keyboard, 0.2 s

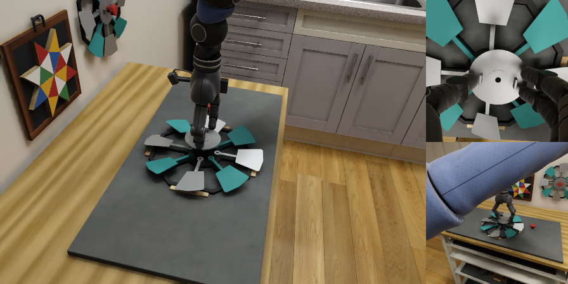R 12 528 721, 1 100 1, 18 -1 98, 60, tips 0 -39 177, 15 42 178, -15 44 178. Base. Camera 609, 4 61 79, 100 -7 0

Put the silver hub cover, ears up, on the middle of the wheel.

> d3 f3 s8 x15
